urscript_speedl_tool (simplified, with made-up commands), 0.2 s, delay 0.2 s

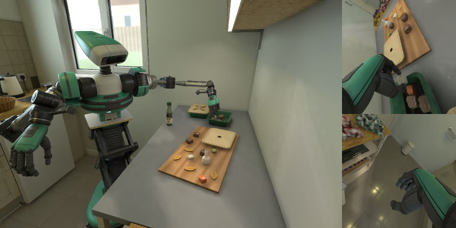R -424 364 462, 0 100 0, -10 0 -99, 40, tips 15 19 124, 21 74 125, 4 74 126, -12 75 122, -27 77 109. L 305 455 1146, 29 95 -9, 27 1 96, 14, tips 15 -27 124, 15 -68 125, 6 -45 65, -10 -41 58, -22 -42 52. Base. Camera 540, 0 36 93, 100 0 0

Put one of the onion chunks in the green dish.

right: speedl(in_tool([0.000, 0.000, 0.000, 0.00, 0.00, 0.00]), a=5)
right: rq_move(149)
right: set_thumb([0.000, 0.000, 0.000])
right: set_index([0.000, 0.000, 0.000])
right: set_middle([0.000, 0.000, 0.000])
right: set_ring([0.000, 0.000, 0.000])
right: set_little([0.000, 0.000, 0.000])
left: speedl(in_tool([0.014, 0.095, -0.001, 0.06, 0.02, 0.10]), a=5)
left: rq_move(255)
left: set_thumb([0.000, 0.000, 0.000])
left: set_index([0.000, 0.000, 0.000])
left: set_middle([0.000, 0.000, 0.000])
left: set_ring([0.000, 0.000, 0.000])
left: set_little([0.000, 0.000, 0.000])
set_base([0.000, 0.000, 0.00])
